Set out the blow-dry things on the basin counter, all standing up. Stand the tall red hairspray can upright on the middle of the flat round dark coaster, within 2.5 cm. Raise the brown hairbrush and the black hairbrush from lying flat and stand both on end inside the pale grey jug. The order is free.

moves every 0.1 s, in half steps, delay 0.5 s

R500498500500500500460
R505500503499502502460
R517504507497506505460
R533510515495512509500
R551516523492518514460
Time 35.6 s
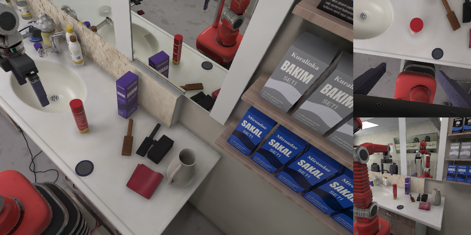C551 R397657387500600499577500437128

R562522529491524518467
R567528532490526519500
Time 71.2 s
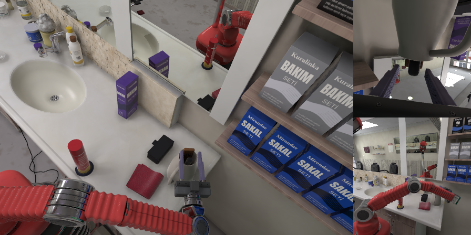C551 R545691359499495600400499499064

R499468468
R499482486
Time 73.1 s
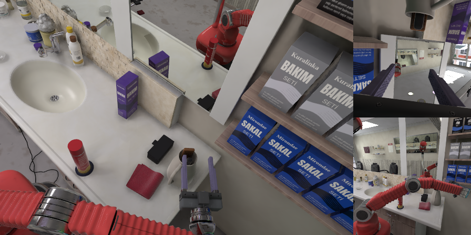C551 R546668341499495600400499499084

hold
hold
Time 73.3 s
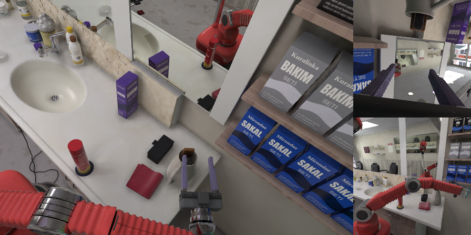C551 R546668341499495600400499499084

done
